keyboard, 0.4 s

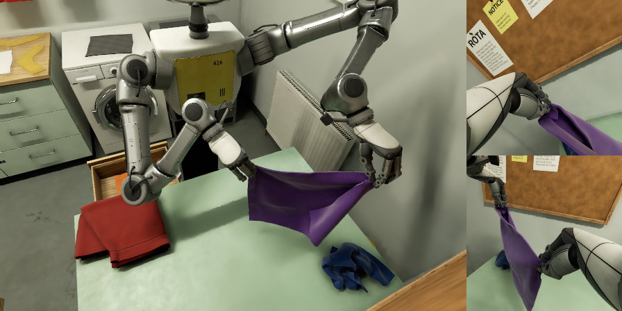R 80 598 463, 54 84 -5, 34 -27 -90, 0, tips 17 44 134, 26 54 136, 8 54 136, -11 52 131. L 385 517 389, 15 94 -32, -59 34 73, 0, tips 19 -52 133, 26 -66 137, 6 -65 132, -11 -61 131. Base. Camera 1748, 3 75 66, 100 -5 0

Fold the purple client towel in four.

R> a10 r11 s57 k6 q3 j5 L> d9 f23 w32 e2 j1
